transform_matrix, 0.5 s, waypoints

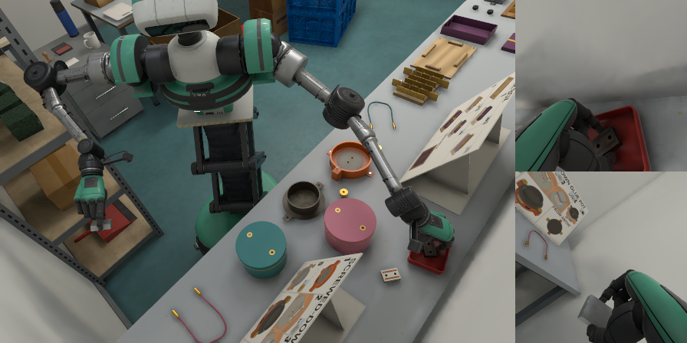R 492 -282 991, 59 -8 -80, 76 38 53, 19, tips 15 23 124, 15 70 125, 6 45 63, -10 43 56, -22 42 51. L 557 630 870, 0 0 -100, -12 -99 0, 20, tips 17 -23 124, 15 -69 126, 7 -45 63, -10 -43 56, -22 -42 51. Base. Camera 977 283 1778, -62 -11 -77, -1 99 -13
right matrix: -0.263 0.760 0.594 0.492 0.921 0.380 -0.079 -0.282 -0.286 0.526 -0.801 0.991; gripper: 0.019; thumb: 0.015 0.023 0.124; index: 0.015 0.070 0.125; middle: 0.006 0.045 0.063; ring: -0.010 0.043 0.056; little: -0.022 0.042 0.051
left matrix: 0.992 -0.125 0.002 0.557 -0.125 -0.992 -0.004 0.630 0.003 0.004 -1.000 0.870; gripper: 0.020; thumb: 0.017 -0.023 0.124; index: 0.015 -0.069 0.126; middle: 0.007 -0.045 0.063; ring: -0.010 -0.043 0.056; little: -0.022 -0.042 0.051
base: 0.000 0.000 0.000

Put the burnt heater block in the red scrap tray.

right gripper: 0.004; thumb: 0.015 0.043 0.119; index: 0.018 0.051 0.120; middle: 0.006 0.045 0.064; ring: -0.011 0.043 0.055; little: -0.021 0.042 0.051
left matrix: 0.939 -0.337 0.071 0.571 -0.340 -0.939 0.042 0.605 0.052 -0.063 -0.997 0.964; gripper: 0.032; thumb: 0.016 -0.014 0.124; index: 0.015 -0.080 0.125; middle: 0.006 -0.043 0.074; ring: -0.010 -0.041 0.065; little: -0.022 -0.040 0.058
